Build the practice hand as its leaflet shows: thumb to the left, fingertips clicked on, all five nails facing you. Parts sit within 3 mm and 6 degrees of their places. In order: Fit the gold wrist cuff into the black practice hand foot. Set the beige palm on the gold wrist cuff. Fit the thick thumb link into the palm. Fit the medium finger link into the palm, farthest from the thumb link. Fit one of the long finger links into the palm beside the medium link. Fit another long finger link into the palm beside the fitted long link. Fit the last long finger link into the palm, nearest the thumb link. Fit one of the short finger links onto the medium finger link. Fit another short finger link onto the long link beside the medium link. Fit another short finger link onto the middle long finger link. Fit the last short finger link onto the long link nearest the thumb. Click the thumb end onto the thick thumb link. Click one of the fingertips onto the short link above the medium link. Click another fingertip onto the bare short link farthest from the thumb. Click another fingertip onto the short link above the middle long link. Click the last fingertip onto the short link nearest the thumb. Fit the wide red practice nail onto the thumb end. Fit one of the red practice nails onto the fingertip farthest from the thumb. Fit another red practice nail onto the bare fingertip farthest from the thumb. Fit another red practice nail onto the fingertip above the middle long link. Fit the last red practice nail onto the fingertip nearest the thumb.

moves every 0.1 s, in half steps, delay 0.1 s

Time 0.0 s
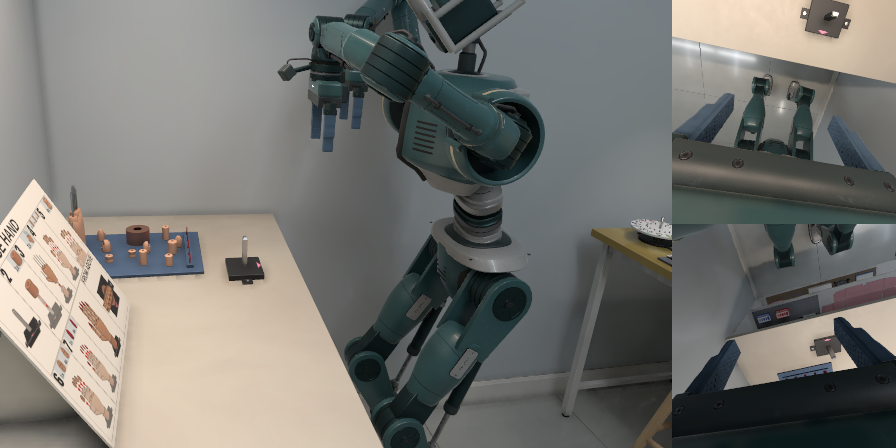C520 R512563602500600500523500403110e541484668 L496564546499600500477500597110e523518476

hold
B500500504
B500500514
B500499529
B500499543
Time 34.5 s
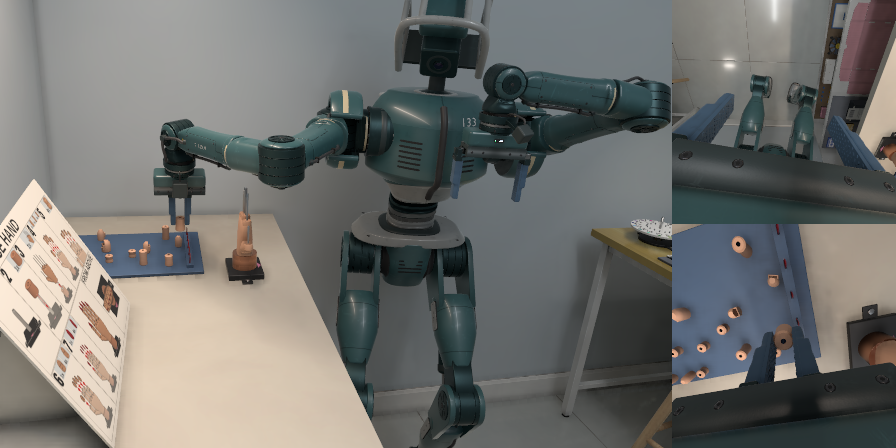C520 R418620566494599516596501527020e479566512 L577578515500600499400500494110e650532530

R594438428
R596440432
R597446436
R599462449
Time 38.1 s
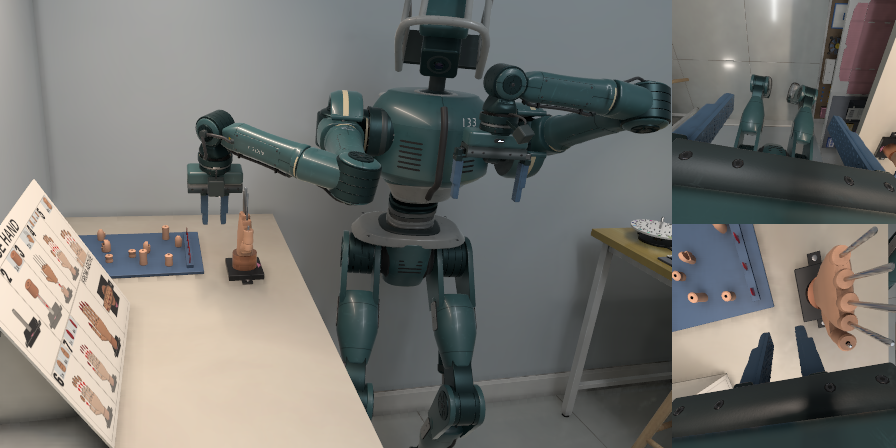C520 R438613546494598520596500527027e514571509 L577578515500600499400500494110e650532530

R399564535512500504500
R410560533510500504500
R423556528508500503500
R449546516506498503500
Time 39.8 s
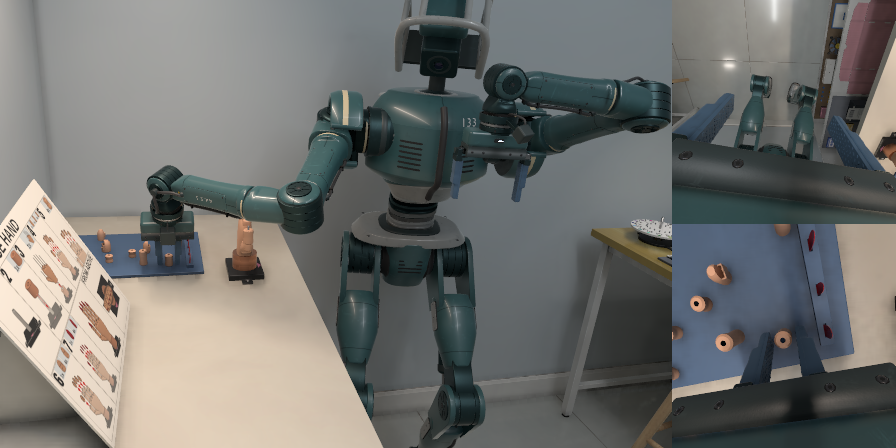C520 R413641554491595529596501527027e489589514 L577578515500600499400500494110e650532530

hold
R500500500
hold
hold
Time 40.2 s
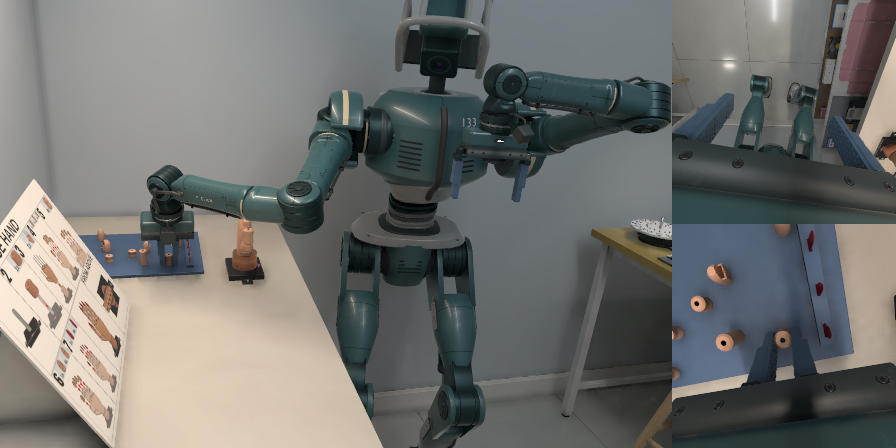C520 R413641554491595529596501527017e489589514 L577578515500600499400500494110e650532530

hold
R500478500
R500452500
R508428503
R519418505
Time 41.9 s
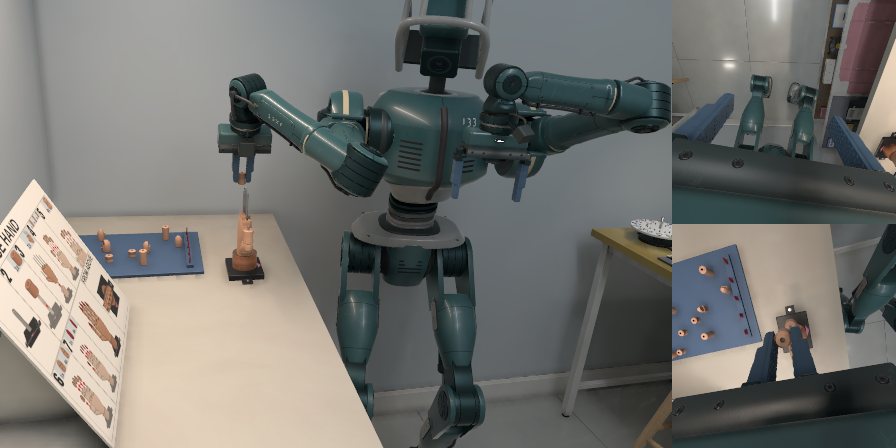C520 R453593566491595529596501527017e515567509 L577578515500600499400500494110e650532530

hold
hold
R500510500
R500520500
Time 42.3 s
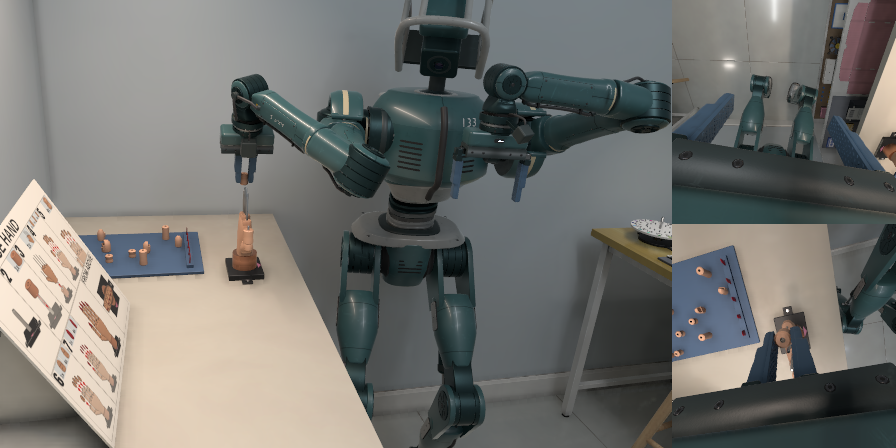C520 R453593566491595530596501527017e516567509 L577578515500600499400500494110e650532530

R500522500
R500522500500500502500
R500528500
R500538500
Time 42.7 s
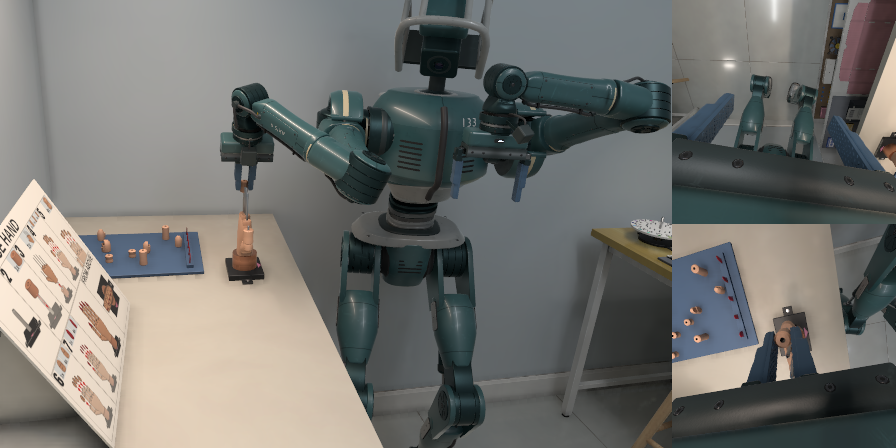C520 R453598566490595530596501527017e517571510 L577578515500600499400500494110e650532530

R500546500
R500548500
R502538500
R502526500
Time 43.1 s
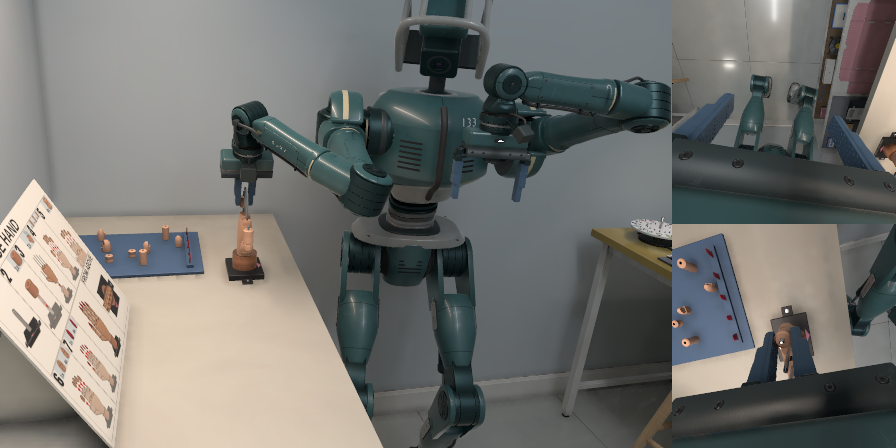C520 R453607566490595530596501527017e519577511 L577578515500600499400500494110e650532530

R500512500
hold
hold
R500500500500500500510
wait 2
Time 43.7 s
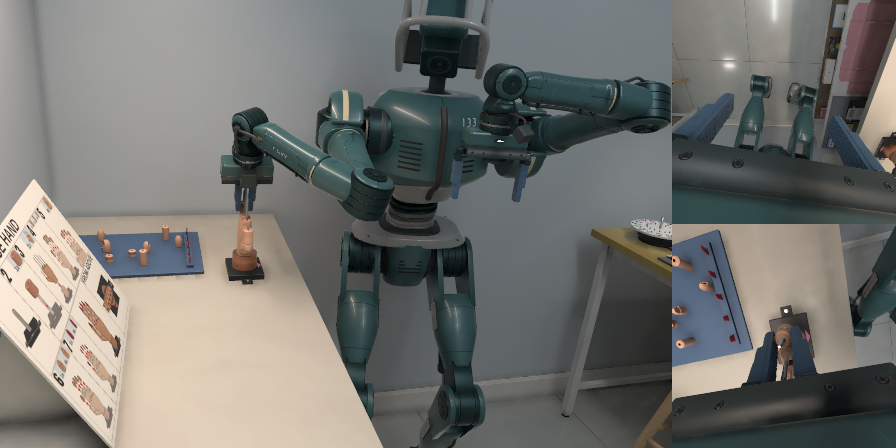C520 R453610566490595530596501527017e520579511 L577578515500600499400500494110e650532530

hold
hold
hold
R500486500
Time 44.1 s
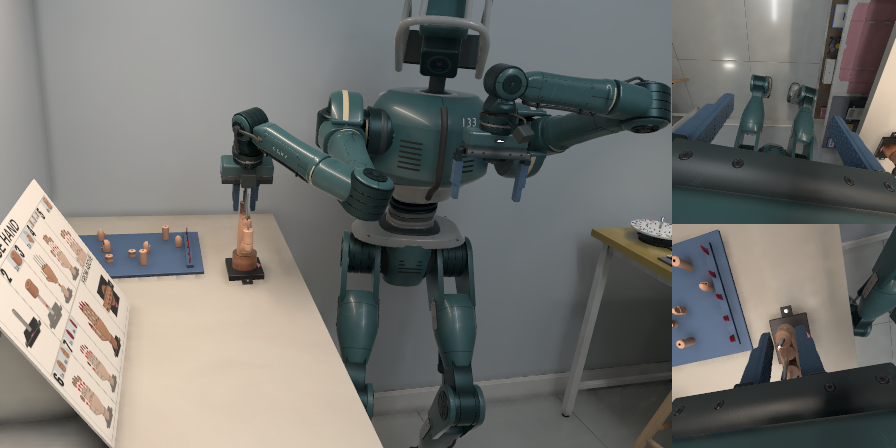C520 R453610566490595530596501527027e520579511 L577578515500600499400500494110e650532530

R500462500
R496440497
R486432496
R467446493
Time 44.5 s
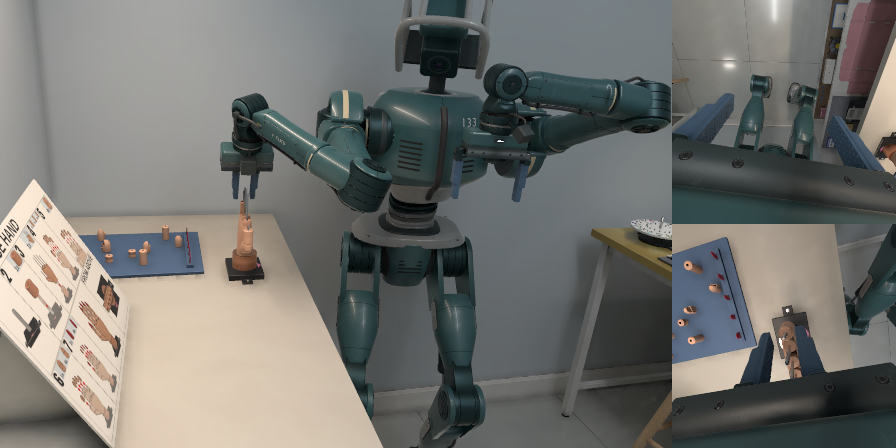C520 R453601566490595529596502527027e518575510 L577578515500600499400500494110e650532530

R439474487
R414510481
R396542476498500500500
R391564475494500499500
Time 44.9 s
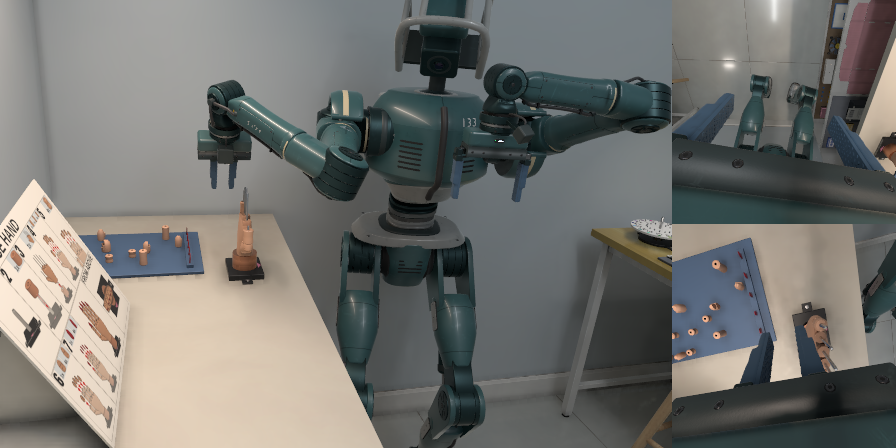C520 R439598562491595530596501527027e507569508 L577578515500600499400500494110e650532530

R393578475492500499500
R396584478492500499500
R398586476494500499500
R400582476494500499500
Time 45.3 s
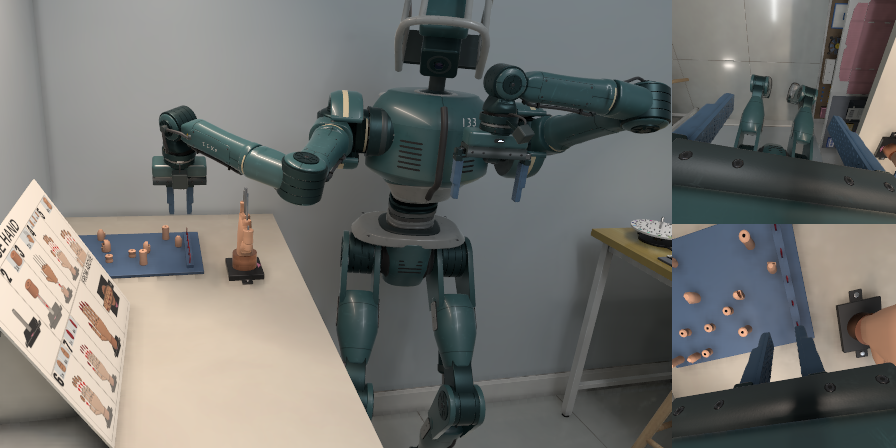C520 R416614558493596525596500526027e489573510 L577578515500600499400500494110e650532530

R408578480494498501500
R431566485494498501500
R461550490496500501500
R483532493
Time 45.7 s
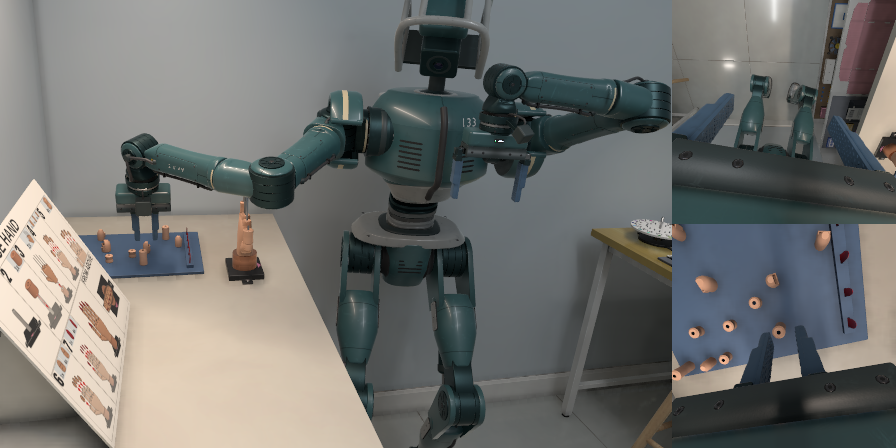C520 R400629554494597522596500527027e475578515 L577578515500600499400500494110e650532530

R494516497
hold
hold
hold
R502516500
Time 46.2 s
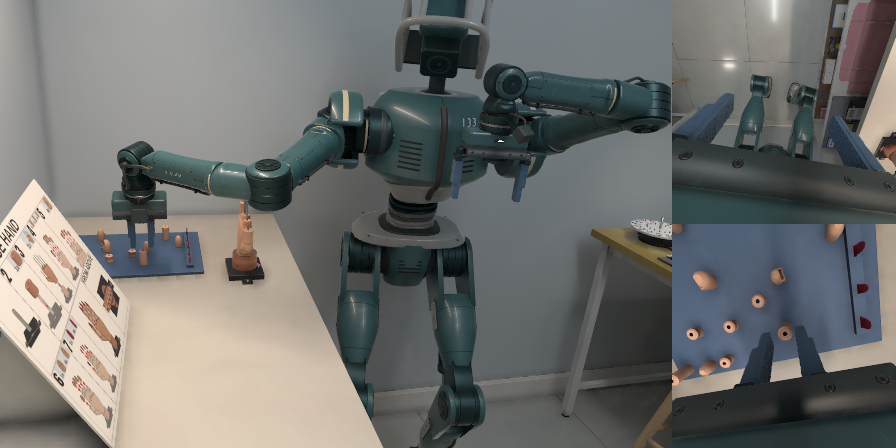C520 R398632553493597521596501527027e473580516 L577578515500600499400500494110e650532530

R502532500
R500540500
R500534500
R500522502
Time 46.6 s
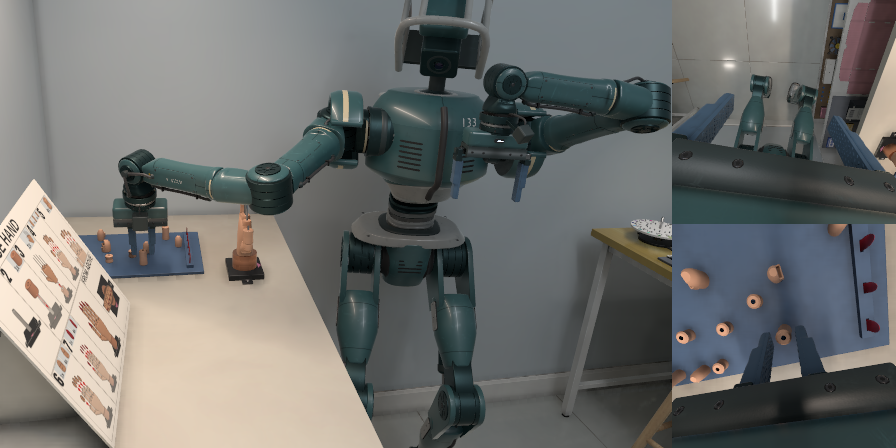C520 R399637553493598521596501526027e474582517 L577578515500600499400500494110e650532530

R500508500
hold
R500498500500500500482
hold
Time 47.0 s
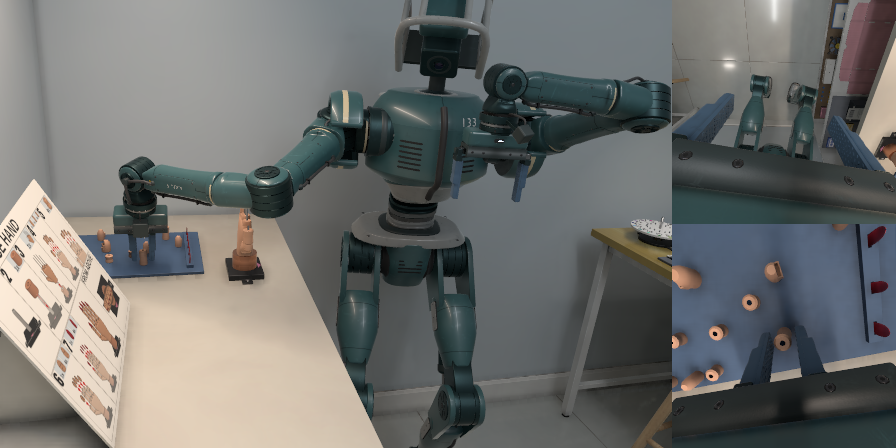C520 R398640553493597521596501527027e474583517 L577578515500600499400500494110e650532530

R500500500
hold
hold
hold
R500478500
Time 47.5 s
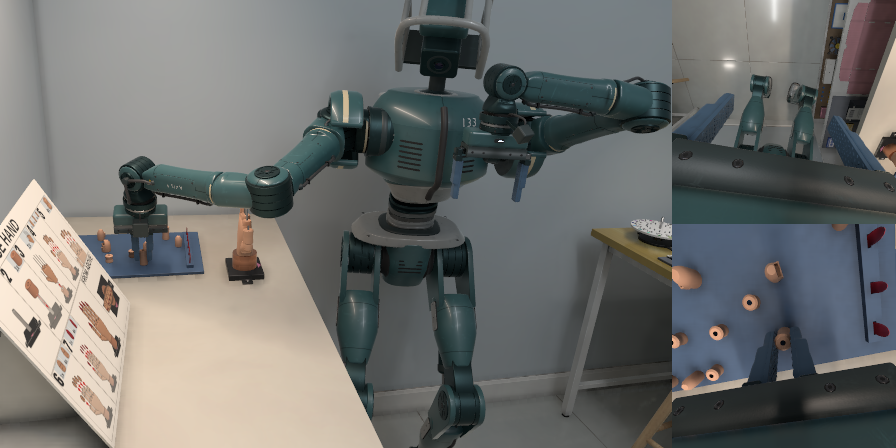C520 R398640553493597521596501527016e474583517 L577578515500600499400500494110e650532530

R502452500
R510430500
R522420501
R550416506
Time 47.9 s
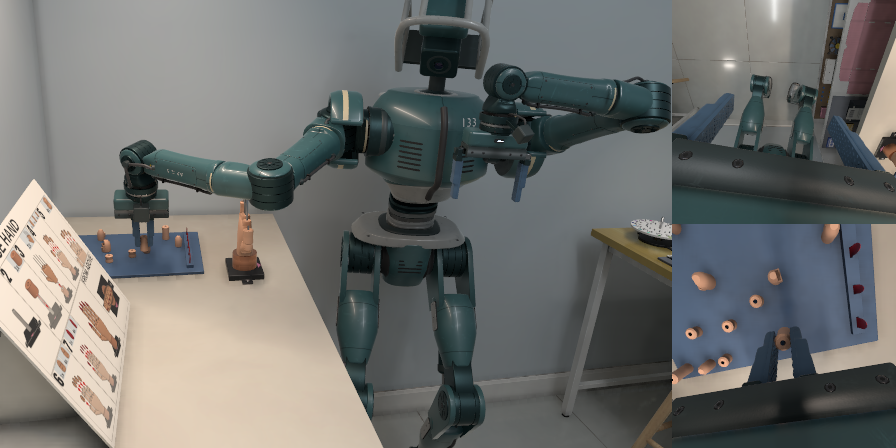C520 R400629553493598521596501527016e474579516 L577578515500600499400500494110e650532530

R575414512
R589414512
R593416512
R593416512500500498500
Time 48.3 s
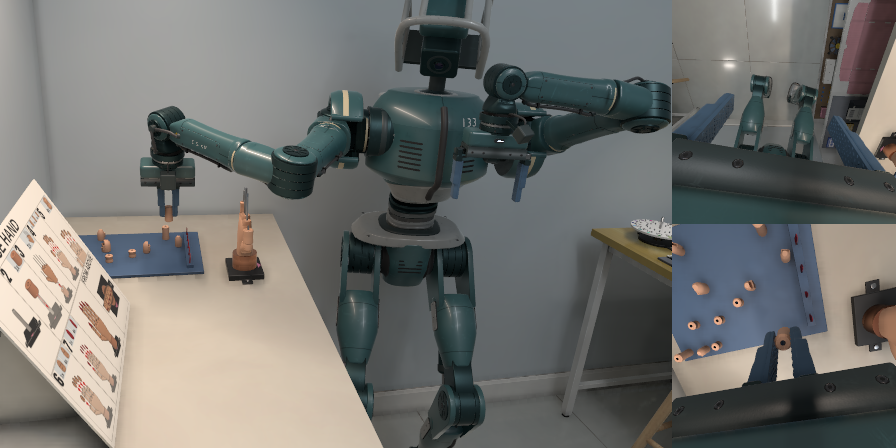C520 R416610556492597521596502527016e484571511 L577578515500600499400500494110e650532530

R593416512
R593420512
R593428512
R593448512
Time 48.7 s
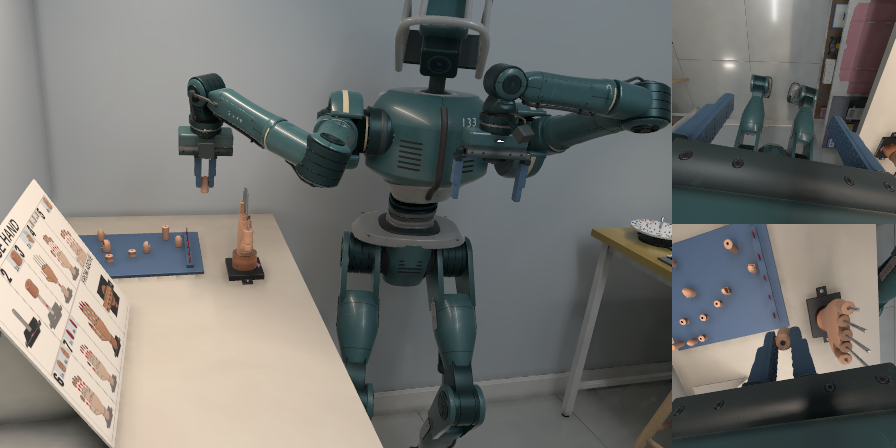C520 R435593558492598521596502527016e498563508 L577578515500600499400500494110e650532530

R589472512e582474505
R573490511e574480507
R555498509e555492509
R530502505
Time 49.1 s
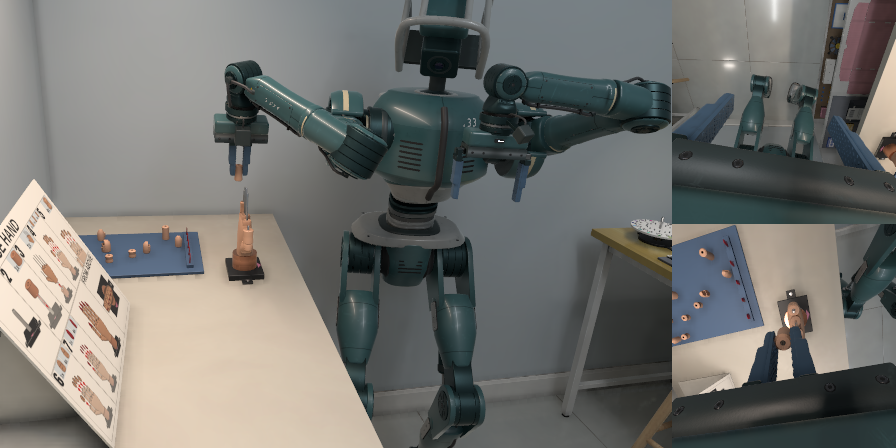C520 R452587561493598521596501527016e514559509 L577578515500600499400500494110e650532530

R510502502
hold
hold
R500510500
R500520500
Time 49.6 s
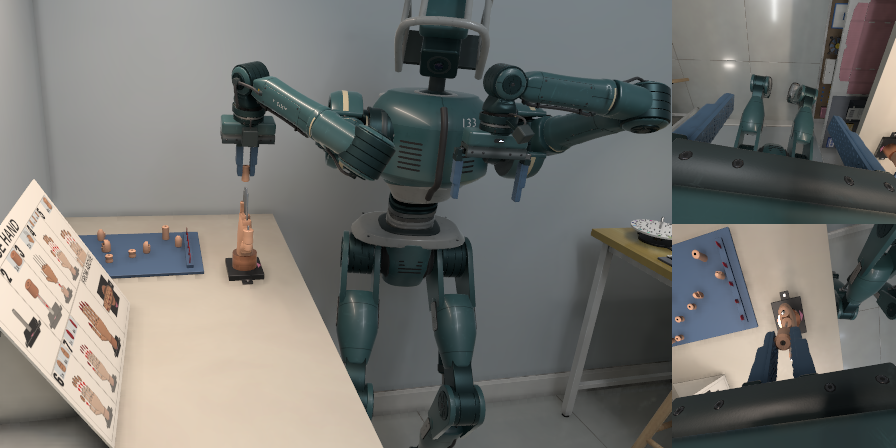C520 R455588561493597521596501527016e518559510 L577578515500600499400500494110e650532530

R500524500
R500524500
R500534500
R500546500
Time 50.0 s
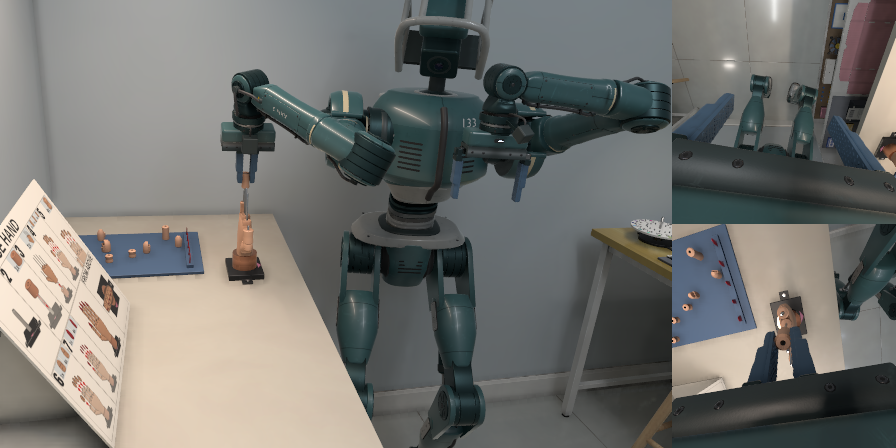C520 R455592561493597521596501527016e518562510 L577578515500600499400500494110e650532530

R500554500
R502554500
R502542500
R500528500500500502500
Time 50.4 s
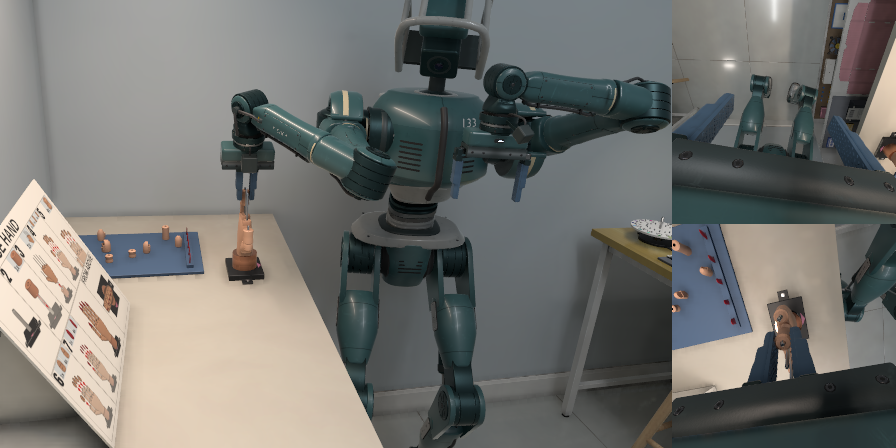C520 R455603561493597521596501527016e520570510 L577578515500600499400500494110e650532530

R500514500
hold
hold
R500500500500500500510
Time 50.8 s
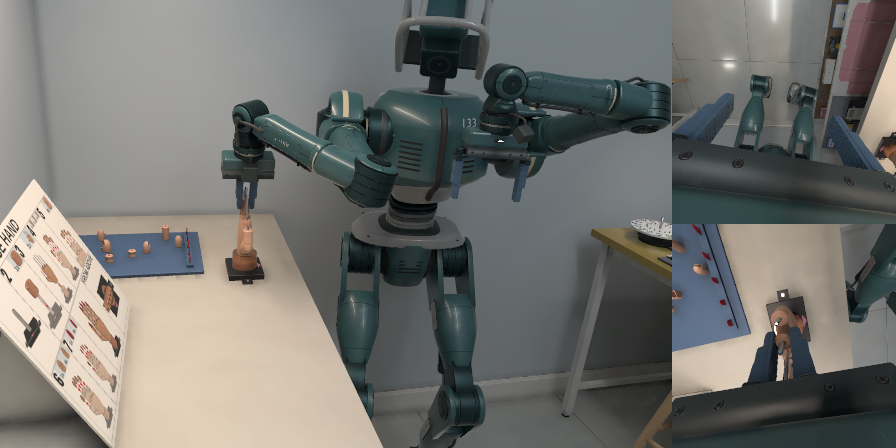C520 R455607561492597521596502527016e521572511 L577578515500600499400500494110e650532530

hold
hold
hold
R500496500
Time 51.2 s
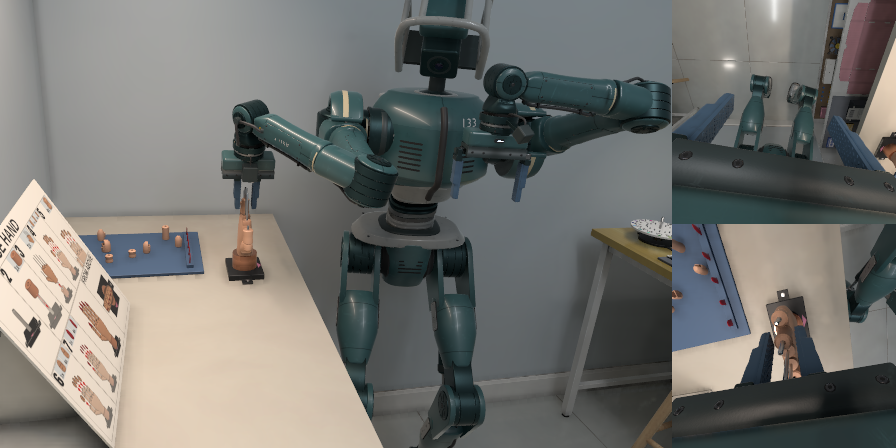C520 R455607561492597521596502527026e521572511 L577578515500600499400500494110e650532530

R500476498
R500452500
R495434503
R487432508500500500503
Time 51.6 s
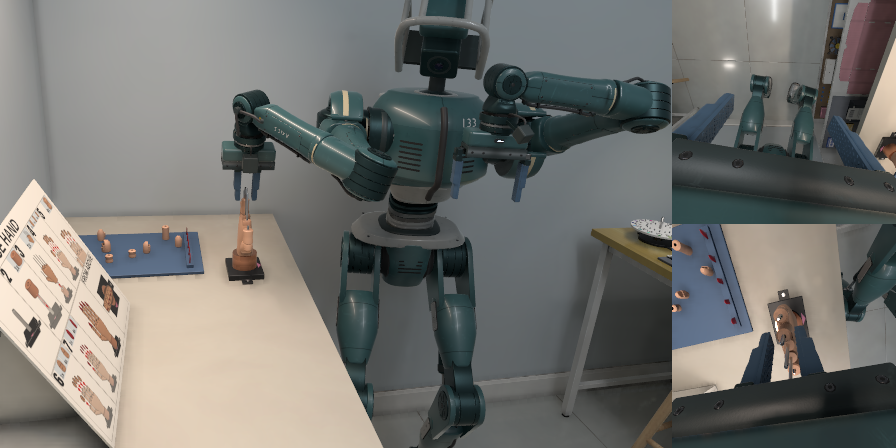C520 R455600561492597521596502527026e520569510 L577578515500600499400500494110e650532530

R467452517
R445482530
R424516545500500498500
R409540553498500498500
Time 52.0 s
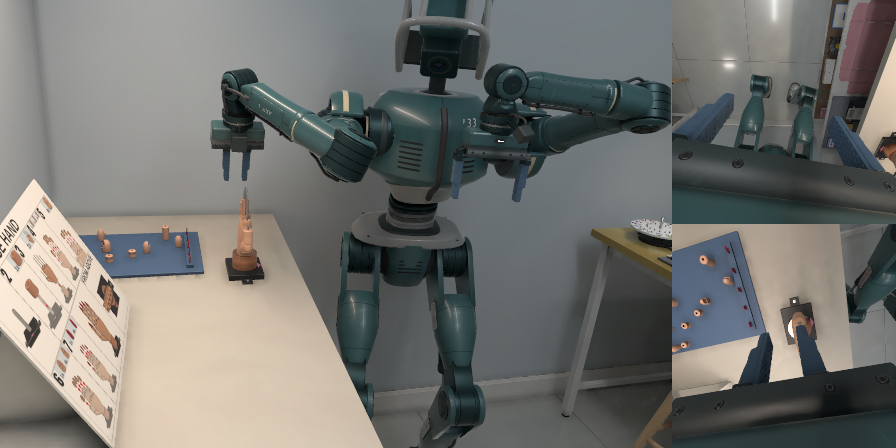C520 R446592566493597521596501527029e509560508 L577578515500600499400500494110e650532530

R406560556494500499500e377486513
R409570555494500499500
R411574553494500499500
R411578551494500501500
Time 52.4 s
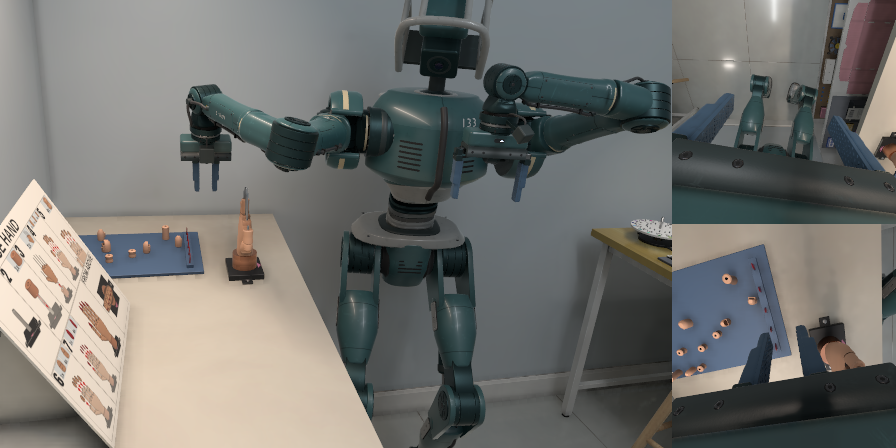C520 R427605577495598518596500527029e483558511 L577578515500600499400500494110e650532530

R409578551494500501500
R411576551494500499500
R420572546494500499500
R431566540496500501500
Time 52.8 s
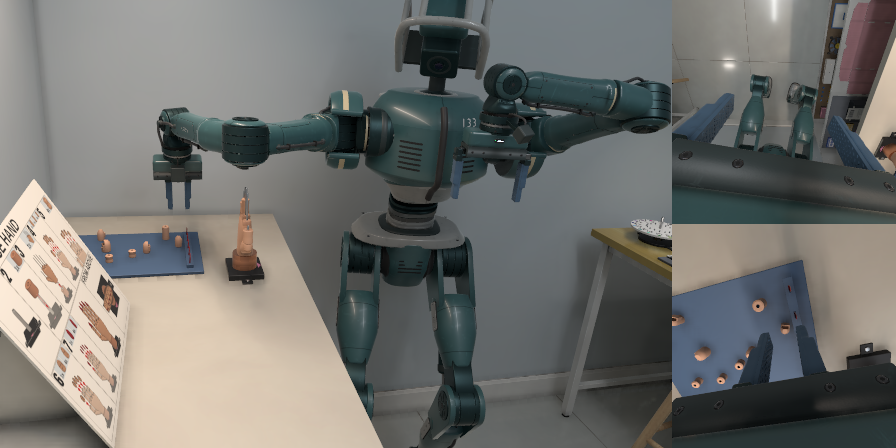C520 R408621588497599513596500526029e461560521 L577578515500600499400500494110e650532530

R454550525
R476536510
R491520503500500502500
hold
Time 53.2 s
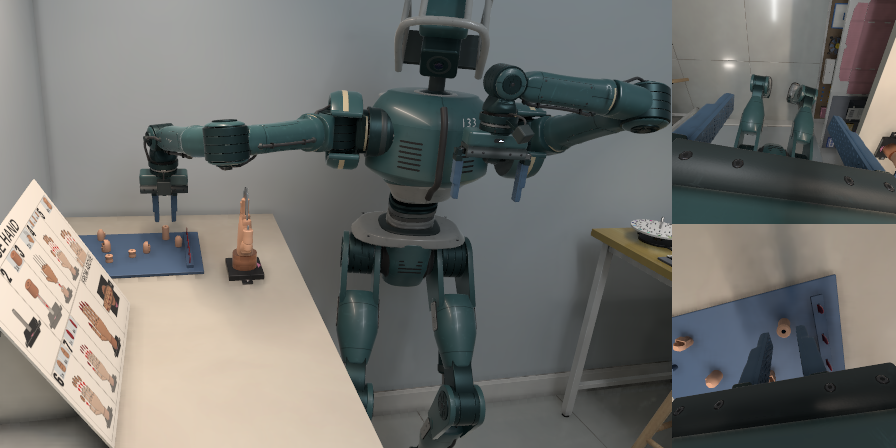C520 R400631593496599512596500526029e450564529 L577578515500600499400500494110e650532530

R500500500
hold
R500502498
R500516500
R502532500
